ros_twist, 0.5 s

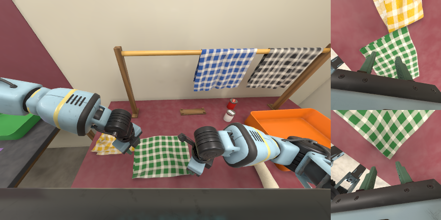R 281 -121 934, 3 0 -100, 86 -52 3, 49. L 362 149 941, 10 -1 -99, 84 -53 9, 50. Base. Head 0 45. Camera 115 0 1430, 71 0 -70, 0 -100 0

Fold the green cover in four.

right_twist: {linear: {x: 0.008, y: 0.002, z: 0.002}, angular: {x: 0.01, y: 0.06, z: -0.08}}
right_gripper: {position: 0.049}
left_twist: {linear: {x: 0.016, y: 0.001, z: 0.002}, angular: {x: 0.01, y: 0.04, z: -0.07}}
left_gripper: {position: 0.050}
cmd_vel: {linear: {x: 0.000, y: 0.000}, angular: {z: 0.000}}
head: {pan: 0.00, tilt: 0.00}
